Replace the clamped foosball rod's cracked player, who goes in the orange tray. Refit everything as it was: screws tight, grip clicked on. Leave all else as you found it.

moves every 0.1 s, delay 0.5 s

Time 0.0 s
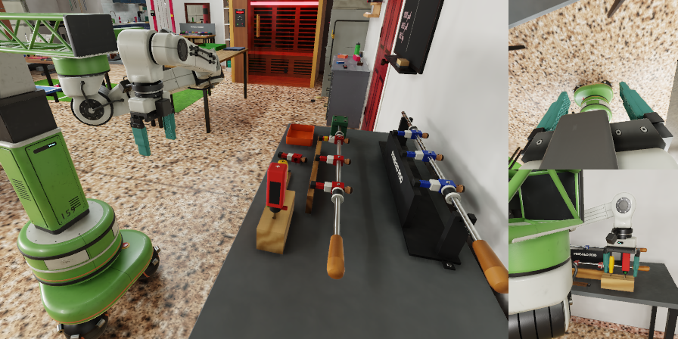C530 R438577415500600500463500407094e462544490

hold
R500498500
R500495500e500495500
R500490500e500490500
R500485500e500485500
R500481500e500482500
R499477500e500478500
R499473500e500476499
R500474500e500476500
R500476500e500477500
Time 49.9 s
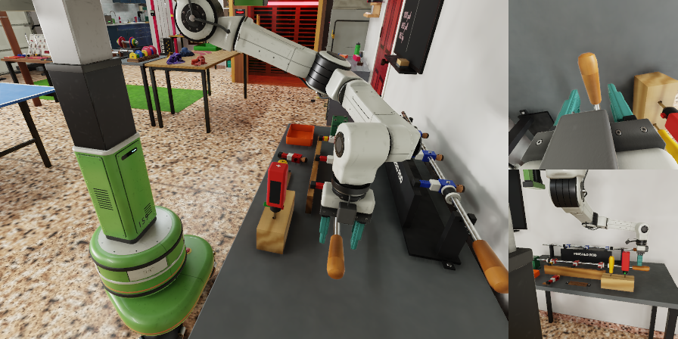C530 R546610361499600500404499527054e549537443

R500508500
R500514500
R501518500
R500517500
R499512500
R500505500
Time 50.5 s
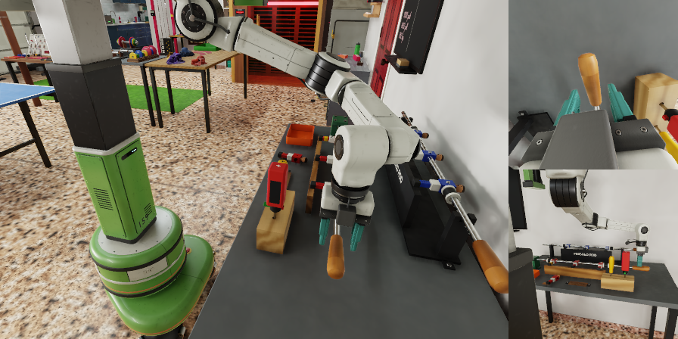C530 R546611361500600500404499527054e549537442

hold
hold
R500500500500500500466
hold
hold
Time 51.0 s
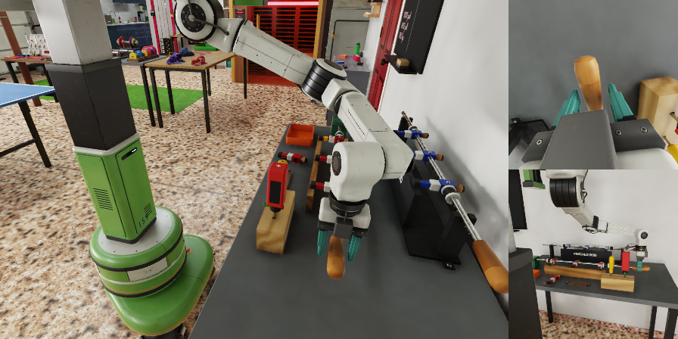C530 R546619361499600501404499527054e547542442

hold
hold
hold
R499499500
hold
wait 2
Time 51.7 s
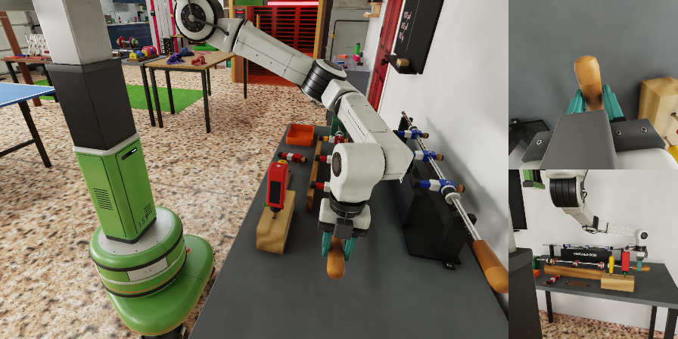C530 R546619361500600500404500527032e547542442

R499499499
R498499497
R498499496
R498499495
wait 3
R499500498
R498500495
R498499493
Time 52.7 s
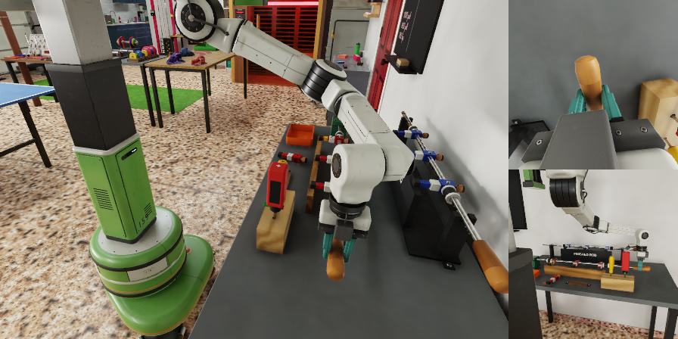C530 R546619360500600501404499527031e547542440

R497499493
R497499491
R496500488e498496488
R494500482
R493499475
R491499471
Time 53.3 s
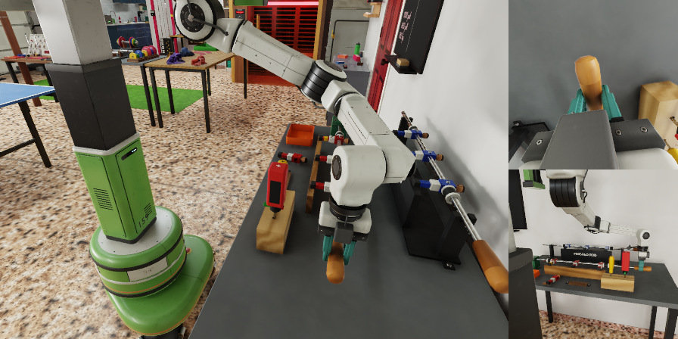C530 R545619358500600501404499527031e546542438

R492499472
R494499479
R495500487
R493501493
R488502497499500500500
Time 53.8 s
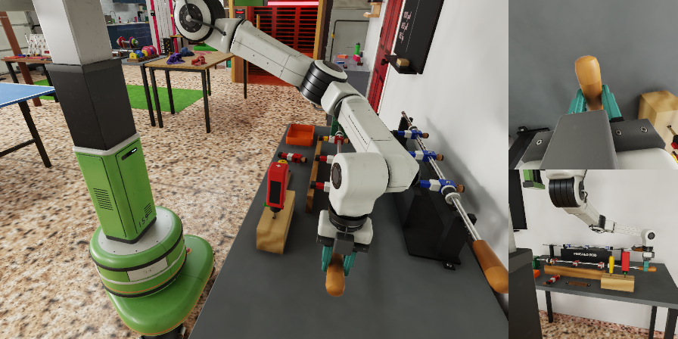C530 R542619348499600501404499527031e542541427

R477504499
R467507501499500500500e498504502
R456511504498500500500
R450512509
R449513516498500501500
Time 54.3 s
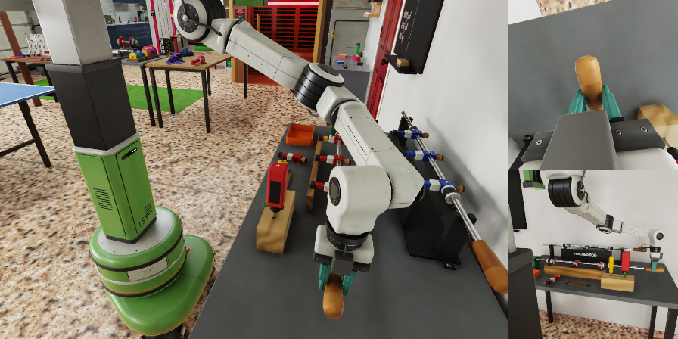C530 R538619340499600500404499527031e539541420

R452512521498500501500e499514513
R460511524498500501500e500512514
R467509523e500510513
R479505517e500507510
R487503511e500504506
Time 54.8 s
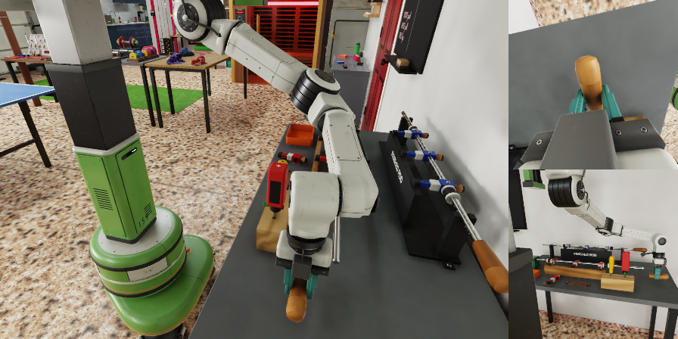C530 R520624342500600498404500527031e537545421

R495501506500500500500
R498500502
hold
hold
R500502500
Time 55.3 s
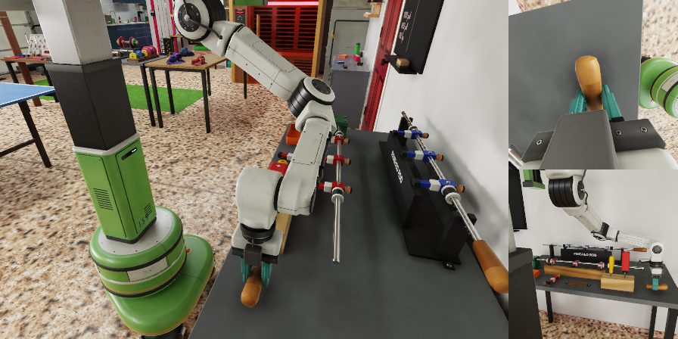C530 R501629353499600495404500527031e537551428

R500505500
R500507499
R500508499
R500506500
R500504500500500500516
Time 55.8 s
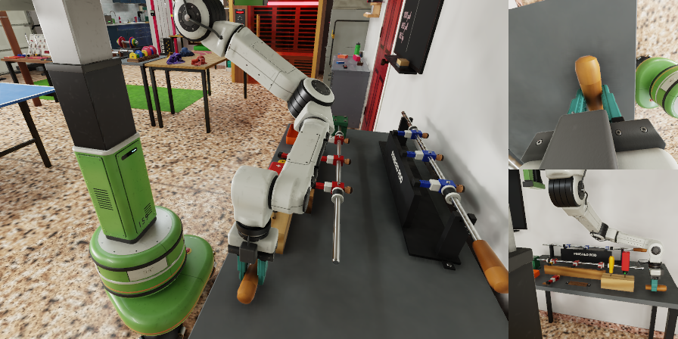C530 R499630354499600495404500527031e537552429

R500502500
hold
hold
hold
hold
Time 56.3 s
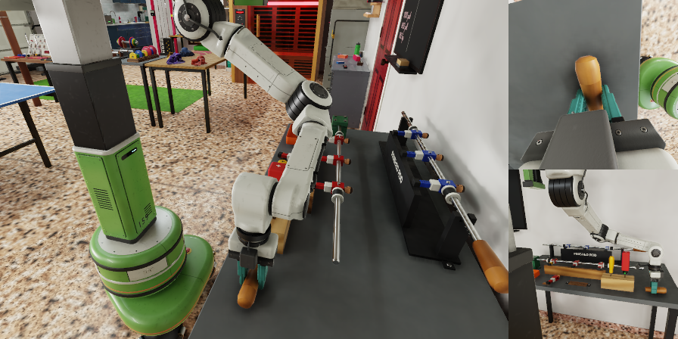C530 R499633354499600495404500527031e536553429

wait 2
R500495500500500500503
R500489500
R501480500
R504473500
R514473498e511484502
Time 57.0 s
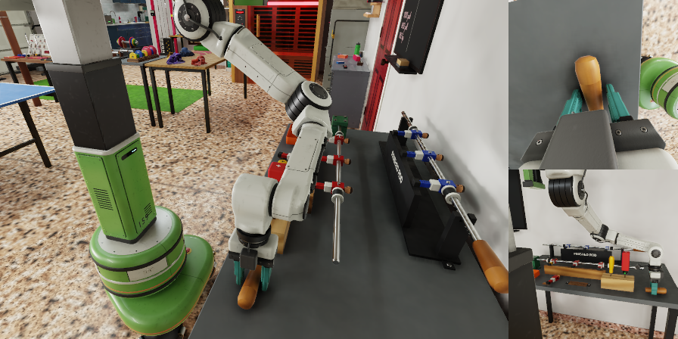C530 R499634354499600495404500527047e536554429

R524478498e512484504
R534484503e513486512
R539488512501500500500
R539490524
R535490534501500500500
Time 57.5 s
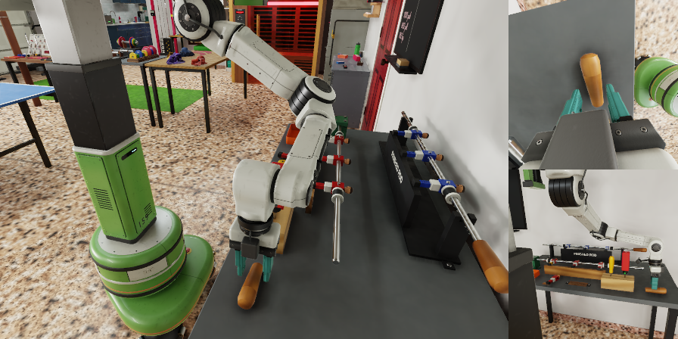C530 R501625354499600495404500527047e538550429

R532489539
R532489539501500500500e512489541
R532489539e511485540
R532489539502500499500
R532489540
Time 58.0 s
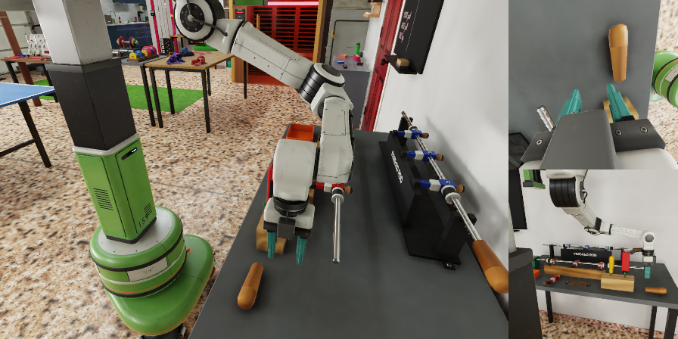C530 R519617360499600496404500527050e545544438

R532489539
R532489539501500500500
R532489539e500485536
R530490537501500500500
R528492534501500500500
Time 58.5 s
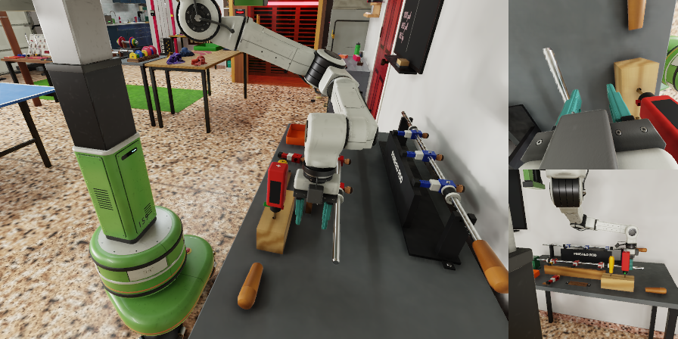C530 R536611381500600498404500527050e551538460

R522500526501500500500
R515508518
R508512509
R503511504
R500506501
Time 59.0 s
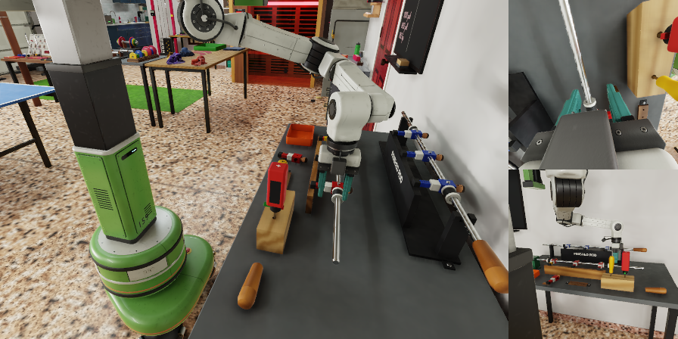C530 R555606403499600499404500527050e551531485

hold
hold
hold
R500504499
R500509499
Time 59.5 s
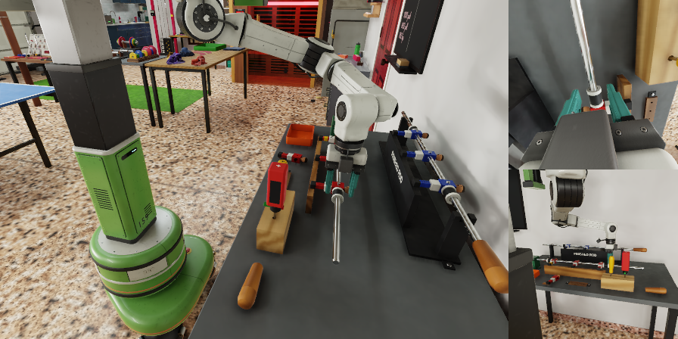C530 R559610408499600500404500527050e549532489

R499515500
R499518500
R500516500
R500512500e500503496
hold
R500501500
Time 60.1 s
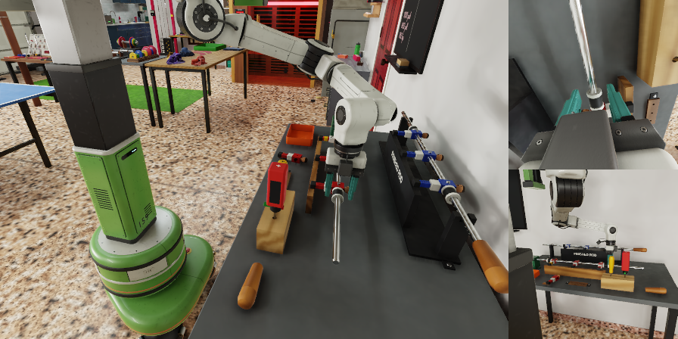C530 R559613408499600500404500527050e549534488

hold
R500500500501500500475
hold
hold
hold
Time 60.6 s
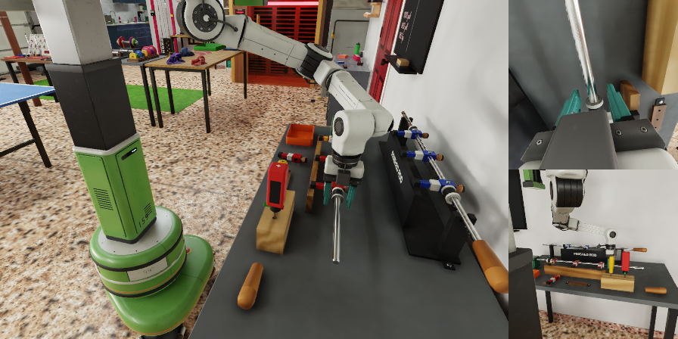C530 R559619408500600500404500527050e548537487

hold
hold
hold
hold
hold
R500500500499500500493
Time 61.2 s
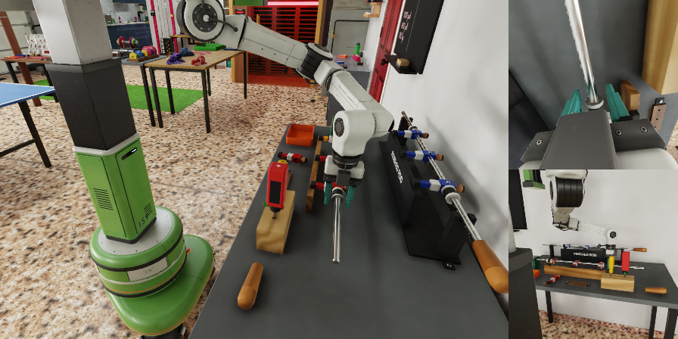C530 R559619408500600501404499527042e549536486

R500500500500500500504
hold
R499499500
hold
hold
hold
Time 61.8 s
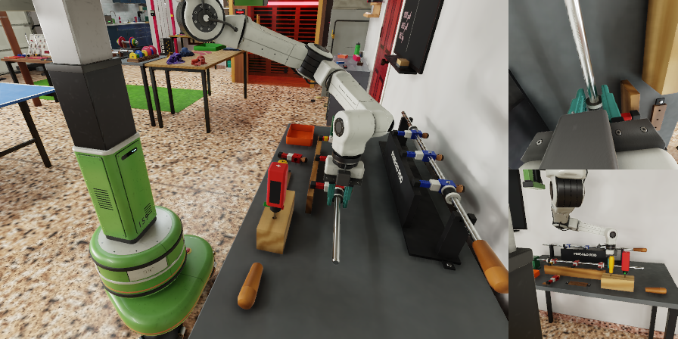C530 R559619408499600500404499527031e548537487

hold
R498500496
R497499490
R494499481
R492499473
R490499463
R487500456
R486500450e503503454
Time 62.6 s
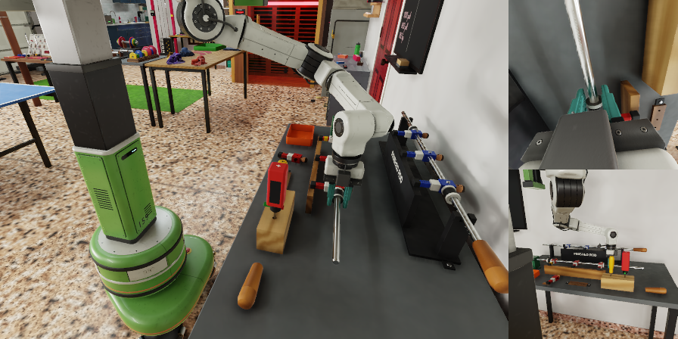C530 R559619407500600501404499527031e549537486

R486499448e501501451
R485499448e498501450
R485500448e494501450
R486499448499500499500e491501450
R486499450e489500452
